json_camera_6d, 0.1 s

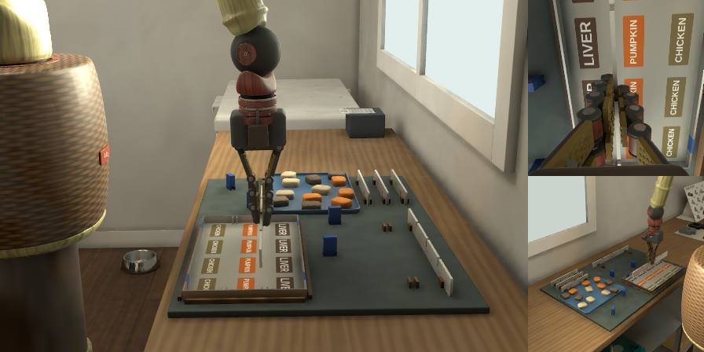R -5 63 1186, 3 96 28, -100 3 1, 3. Camera 487, -2 -96 -28
{"arm": {"position": [-0.005, 0.063, 1.186], "rotation": [-0.005, 0.280, -0.960, -1.000, 0.028, 0.013], "gripper": 0.003}}

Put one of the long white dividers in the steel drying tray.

{"arm": {"position": [-0.049, 0.069, 1.189], "rotation": [-0.005, 0.281, -0.960, -1.000, 0.019, 0.011], "gripper": 0.000}}
